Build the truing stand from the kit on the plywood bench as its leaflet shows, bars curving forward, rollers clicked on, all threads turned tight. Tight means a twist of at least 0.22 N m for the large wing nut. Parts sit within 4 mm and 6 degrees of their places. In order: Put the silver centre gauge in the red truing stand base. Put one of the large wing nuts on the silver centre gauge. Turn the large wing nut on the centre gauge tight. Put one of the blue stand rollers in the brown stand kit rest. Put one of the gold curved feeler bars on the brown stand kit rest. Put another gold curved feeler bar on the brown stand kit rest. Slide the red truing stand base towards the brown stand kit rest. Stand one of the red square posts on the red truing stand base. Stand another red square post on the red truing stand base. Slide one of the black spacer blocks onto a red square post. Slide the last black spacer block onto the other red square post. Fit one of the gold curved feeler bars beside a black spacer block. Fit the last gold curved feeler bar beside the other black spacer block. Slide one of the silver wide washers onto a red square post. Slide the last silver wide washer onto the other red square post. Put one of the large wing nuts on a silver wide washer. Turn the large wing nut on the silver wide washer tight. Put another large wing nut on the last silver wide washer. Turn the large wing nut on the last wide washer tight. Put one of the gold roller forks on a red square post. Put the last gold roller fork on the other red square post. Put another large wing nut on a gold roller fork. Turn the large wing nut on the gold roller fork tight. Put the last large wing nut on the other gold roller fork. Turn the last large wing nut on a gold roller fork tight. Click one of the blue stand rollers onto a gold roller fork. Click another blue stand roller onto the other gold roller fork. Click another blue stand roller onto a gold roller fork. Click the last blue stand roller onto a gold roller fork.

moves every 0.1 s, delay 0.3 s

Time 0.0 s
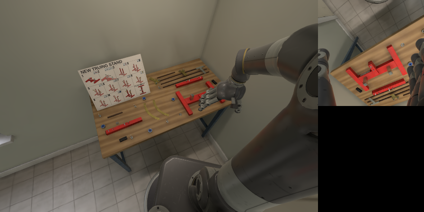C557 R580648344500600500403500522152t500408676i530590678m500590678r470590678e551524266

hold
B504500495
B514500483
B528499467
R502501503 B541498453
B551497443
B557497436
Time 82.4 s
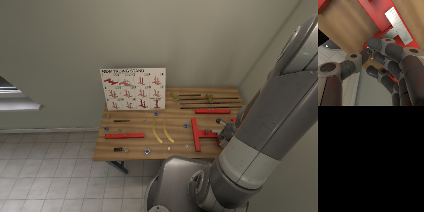C557 R598698317500600500568500573008t500483676i530501672m500515678r470502672e568536296

R500501500500541500500
R500501500500550500500
R500501500500552500500t500500501m500499499e483504514
R501500500500552500500t500501501
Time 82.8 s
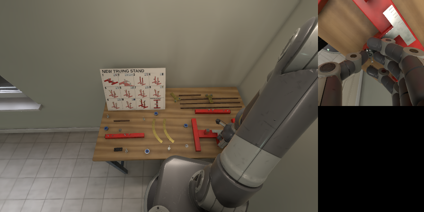C557 R598700317500600500577500564008t500483676i530501672m500515678r470502672e570538298

R501500501500552499500t500502500m500498498
R500501500500552499500t500503500
R500501500500552500500t500504499m500498499
R501501500500552500500t500505498m500498500
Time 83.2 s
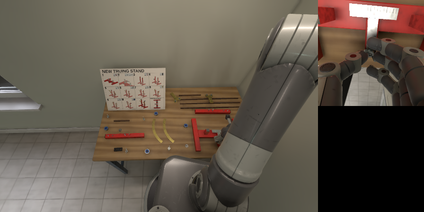C557 R598700316500600500600500492009t500482676i530501672m500515678r470502672e564540304

R501501500499552499500
R501501500499552499500
R501501499500552499500
R501500499500552500500
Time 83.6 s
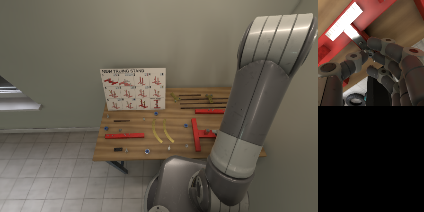C557 R598700316500600500565500424008t500483676i530501672m500515677r470502672e556542309

R501500499500552500500
R501501499500552500500
R500501499499549500500t500500499m500501501
R500500499499535500500
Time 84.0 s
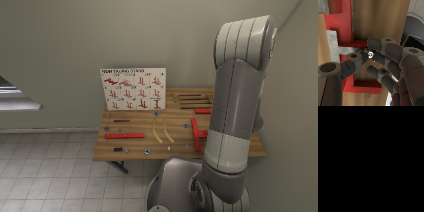C557 R598700316500600500492500400007t500483676i530501672m500514678r470502672e546547316

R500500499500520499500
Rt500501500
R500500499500502500500t500502500m500499500
Rt500503500
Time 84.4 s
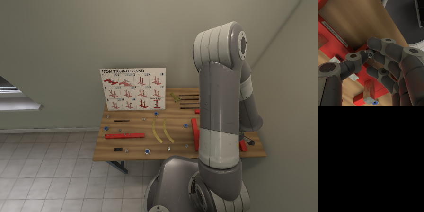C557 R598700316500600500431499427009t500482676i530501672m500515678r470502672e538553321

Rt500505500m500499499
R501500499500498500500t500505500m500498499
R501499499500485500500t500506499m500498498
R501498499500472500500t500505498m500497498
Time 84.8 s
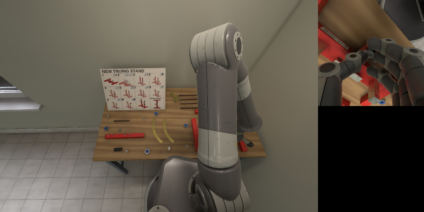C557 R597701316500600500426500433009t500483676i530501672m500515679r470502672e537553322

R500491499500474500500m500496498
R500484500500483500500t500502497
R499482500500492500500t500499498m500500501
R500484500499497500500t500496500m500502501
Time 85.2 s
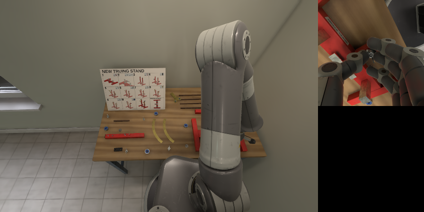C557 R598700316500600500447500415005t500485676i530501672m500514677r470502672e539551320

R500489500t500496501m500502501
R500495500t500497502
hold
hold
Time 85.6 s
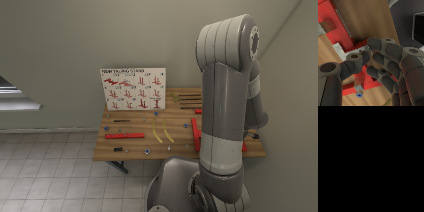C557 R598692316500600500457500410004t500485674i530501672m500513677r470502672e537545313

hold
hold
hold
hold
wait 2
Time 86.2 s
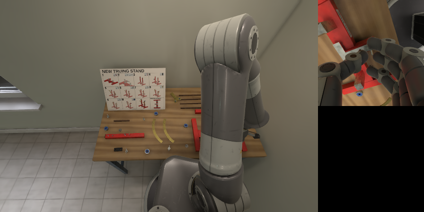C557 R598692316500600499457500410007t500483676i530501672m500514678r470502672e537545313

R500499500
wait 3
R500502500501477501500
R499503500501453501500
R501503500500446500500
R501503500500445500500
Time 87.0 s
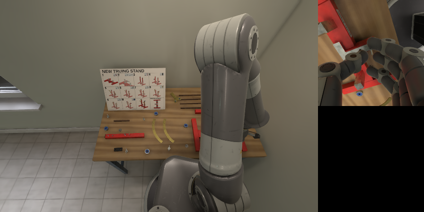C557 R598692316500600499457500410007t500483676i530501672m500514678r470502672e536545312

R500503501500445500500
R501503500500445500500
R501503500500445500500
R501503501500445500500
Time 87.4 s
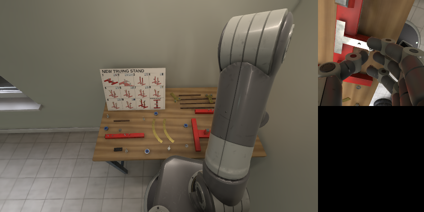C557 R598693316500600500532500405007t500483676i530501672m500514678r470502672e547540306

R500503501500445501500
R500503501500446501500
R500503501500446500500
R500502501501445500500
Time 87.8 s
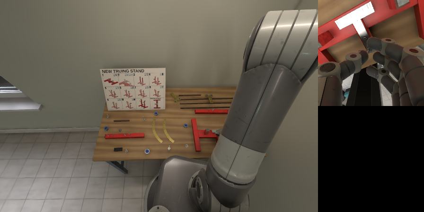C557 R598695317500600499592500461007t500483676i530501672m500514678r470502672e557537301

R500503500500445500500
R500504500500449500500
R499507501500469501500
R500510500500490501500
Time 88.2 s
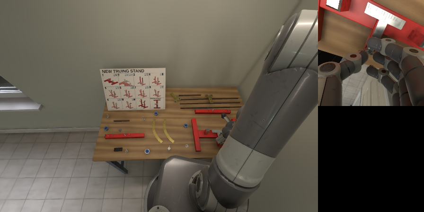C557 R598696317500600500590500543007t500483676i530501672m500514678r470502672e565536297

R500510500500499500500
R500506500500504500500t500501500
R500502499500523500500
R500501500500541500500t500502500
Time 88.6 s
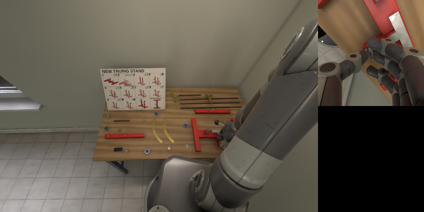C557 R598699317500600499559500581007t500483676i530501672m500514678r470502672e571537297

R500501501500535500500t500503500
R500501501500520500500t500503499m500501501
Rt500504499
R501501501500503499500t500504498m500501501
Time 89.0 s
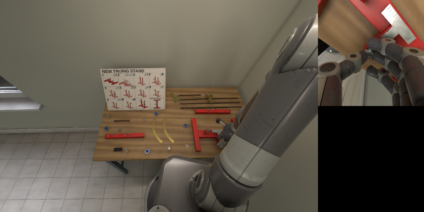C557 R598701317500600499581501559008t500483676i530501672m500514678r470502672e570538299

hold
Rm500499500
R501500501501498500500m500498499
R500499501501485500500
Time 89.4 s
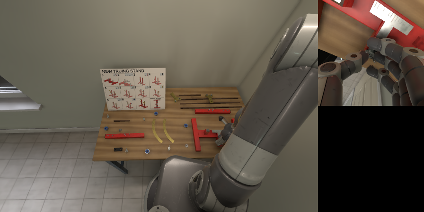C557 R598701317500600499590500543009t500483676i530501672m500516679r470502672e568539300

R500497501500473500500
R500490501500474500500t500499501
R500483501500483500500t500497501
R499482499500492500500t500497501
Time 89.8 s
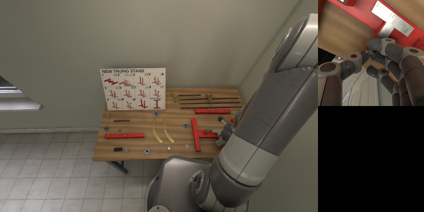C557 R598700317500600500586500552008t500484675i530501672m500515679r470502672e569538299

R499485499t500499500
R500490500m500501500
R501495500
R501498500
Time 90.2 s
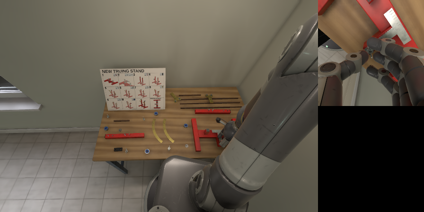C557 R598694317501600500568500574008t500483676i530501672m500514678r470502672e567534293

hold
hold
hold
hold
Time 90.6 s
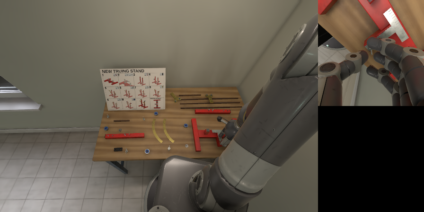C557 R598691317500600500568500574008t500483676i530501672m500515678r470502672e565533291

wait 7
R500510500
R500520500
R501520501
R500514501
R500509499
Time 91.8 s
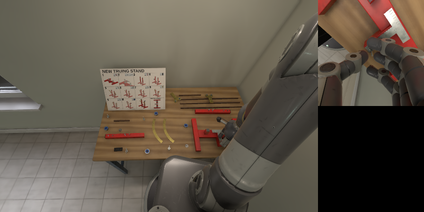C557 R598695317500600500568500573009t500483676i530501672m500515678r470502672e566534293

R500505500500503500500
R501502500500521500500
R500501500501541500500
R500501500501551500500t500502500
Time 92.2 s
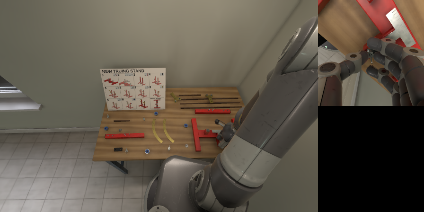C557 R598700317500600499568500573009t500483676i530501672m500515678r470502672e571538298

R501501499500553500500m500499500
R500500500500552500500t500504500m500498500
R500500500500552500500m500497500e481505514
R500500500500552500500t500505499
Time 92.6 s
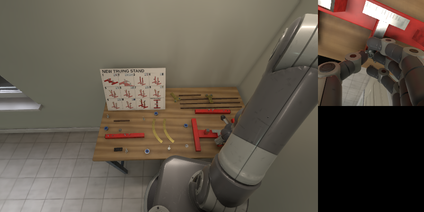C557 R598701317500600500598500520010t500482676i530501672m500515678r470502672e568539301

R500501500500551500500t500505498m500495499
R500501499499551500500t500505497m500495498
R500501499499552500500t500504497m500494498
R500501499500552499500m500494497
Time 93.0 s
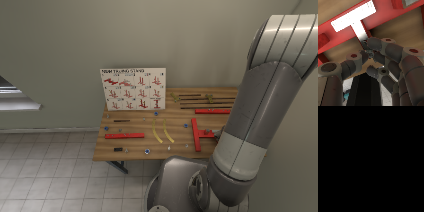C557 R598701316499600500583501444009t500484677i530501672m500516679r470502672e561541306

R500500499500551499500
R499500499500551500500
R499500500500552500500
R499500500500552500500
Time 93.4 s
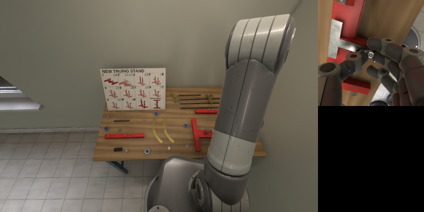C557 R598701316500600500518500402008t500483676i530501672m500514678r470502672e552544312

R499500500500549500500
R499500500500534500500
R499500500500518500500
R500500500500507500500
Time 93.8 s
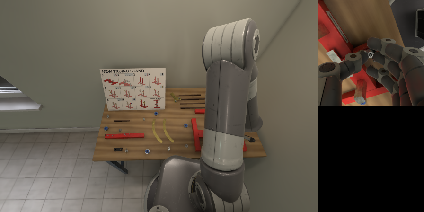C557 R597701316500600500443500418007t500483675i530501672m500514678r470502672e543549318

hold
R499500500500500500500
hold
R500500500500497500500
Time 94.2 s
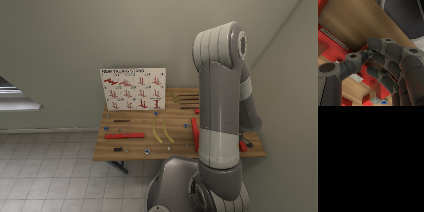C557 R597701316500600500424501435007t500483675i530501672m500514678r470502672e538552321

R500499500500484500500
R500497500500473500500
R501490500500475500500
R501484500500483500500t500497502m500503502
R500482500500491500500t500496502m500505502
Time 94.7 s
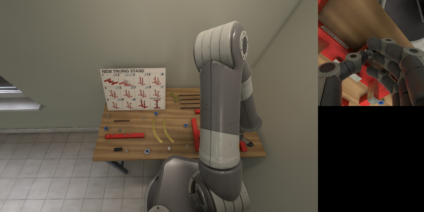C557 R597701316500600500431501427006t500484675i530501672m500514678r470502672e539551320

R500484500t500497502
R500490500m500501500
R500495500
hold
